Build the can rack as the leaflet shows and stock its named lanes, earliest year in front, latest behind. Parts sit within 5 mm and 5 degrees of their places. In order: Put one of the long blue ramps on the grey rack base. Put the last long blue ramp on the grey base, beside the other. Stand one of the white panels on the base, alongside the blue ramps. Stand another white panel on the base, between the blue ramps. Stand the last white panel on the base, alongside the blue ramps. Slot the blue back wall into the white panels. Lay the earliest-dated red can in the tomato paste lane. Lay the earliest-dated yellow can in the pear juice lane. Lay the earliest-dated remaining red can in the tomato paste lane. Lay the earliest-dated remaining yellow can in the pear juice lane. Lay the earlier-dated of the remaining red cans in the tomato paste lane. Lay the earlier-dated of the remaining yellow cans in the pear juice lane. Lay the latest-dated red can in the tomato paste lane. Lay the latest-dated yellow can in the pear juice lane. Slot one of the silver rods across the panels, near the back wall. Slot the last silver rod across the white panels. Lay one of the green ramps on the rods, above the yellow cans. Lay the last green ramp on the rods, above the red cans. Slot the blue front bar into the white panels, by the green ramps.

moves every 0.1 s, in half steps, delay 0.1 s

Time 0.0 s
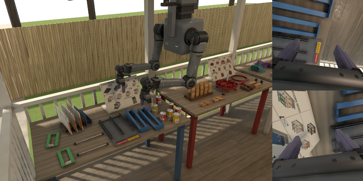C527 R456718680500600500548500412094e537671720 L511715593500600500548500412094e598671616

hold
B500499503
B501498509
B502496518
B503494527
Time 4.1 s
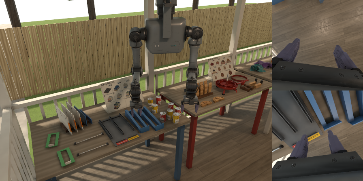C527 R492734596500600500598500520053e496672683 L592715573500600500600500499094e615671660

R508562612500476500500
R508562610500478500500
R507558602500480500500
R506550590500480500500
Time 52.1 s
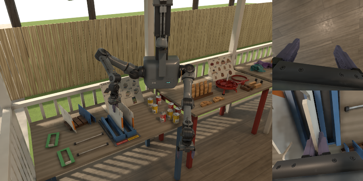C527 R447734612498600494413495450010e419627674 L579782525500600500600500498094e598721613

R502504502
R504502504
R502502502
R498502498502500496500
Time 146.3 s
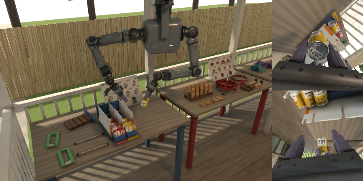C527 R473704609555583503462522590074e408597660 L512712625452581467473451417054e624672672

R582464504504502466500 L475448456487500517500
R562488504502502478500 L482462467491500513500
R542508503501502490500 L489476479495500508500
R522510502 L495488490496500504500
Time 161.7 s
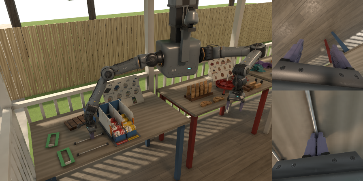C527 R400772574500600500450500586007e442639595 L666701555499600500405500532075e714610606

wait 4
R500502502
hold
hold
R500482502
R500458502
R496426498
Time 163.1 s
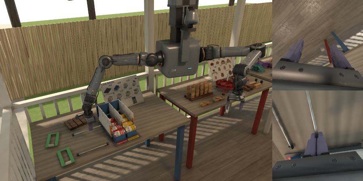C527 R400748574499600500450500586007e439619600 L666701555499600500405499532075e714610606

R502380500
R508382505
R519388517
R543414541
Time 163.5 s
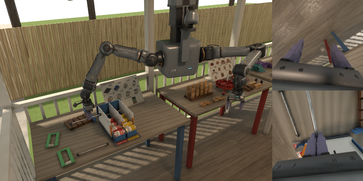C527 R402722575499600500450500586007e442597607 L666701555499600500405499532075e714610606

R566446562
R581480575e530444554
R586500578e524462551
R588514580
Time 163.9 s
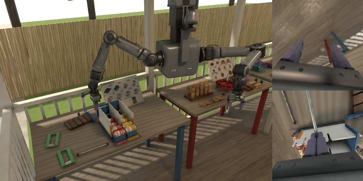C527 R417712589499600500450500586007e449580618 L666701555499600500405499532075e714610606

R586520580
R586526578
R583528576
R577528573
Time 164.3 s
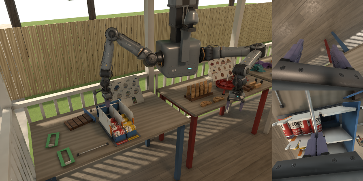C527 R436717607500600500450500586007e453576625 L666701555499600500405500532075e714610606

R569526563500502500500
R547528543
R521528521
R507516508
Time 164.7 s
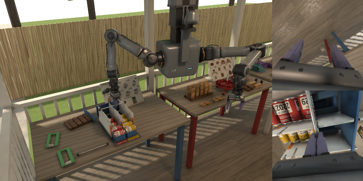C527 R449723618500600500450500587007e452578628 L666701555499600500405500532075e714610606

hold
hold
hold
R498502500
R498506500500498500500
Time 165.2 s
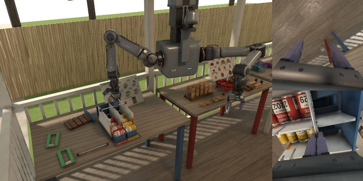C527 R449725619500600500450500587007e450580627 L666701555499600500405500532075e714610606

R500514498
R500524500e486524501
R500532500
R500538500
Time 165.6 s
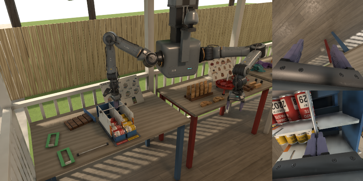C527 R449729619500600500450500586007e448583627 L666701555499600500405500532075e714610606

R500546500
R500550500
R500542500
R500530500
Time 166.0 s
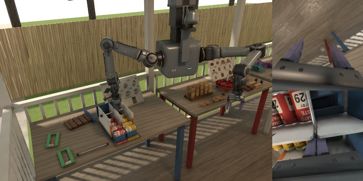C527 R449739619500600500450500586007e443593623 L666701555499600500405500532075e714610606

R500520500
R500512502
R500506500
R498500498500500500517
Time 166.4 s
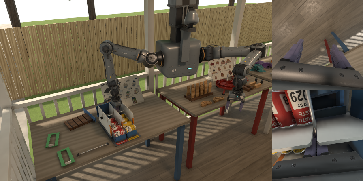C527 R449743619500600500450500586007e441598621 L666701555499600500405500532075e714610606

hold
R500502500
hold
hold
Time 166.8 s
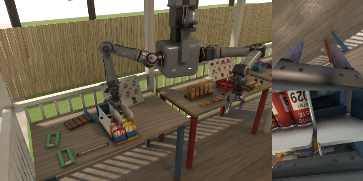C527 R449744619500600500450500586024e441598621 L666701555499600500405499532075e714610606

hold
hold
hold
hold
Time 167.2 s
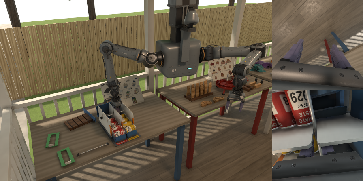C527 R449744619500600500450500586024e441598621 L666701555499600500405500532075e714610606

R500482500
R500464500
R498448500e522448529
R500436500500500500508
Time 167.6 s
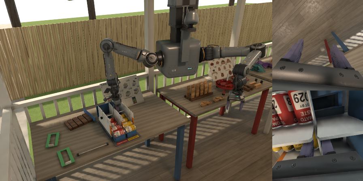C527 R449738619500600500450500586024e443594622 L666701555499600500405499532075e714610606

R498428494
R493428480
R479434455
R467446428
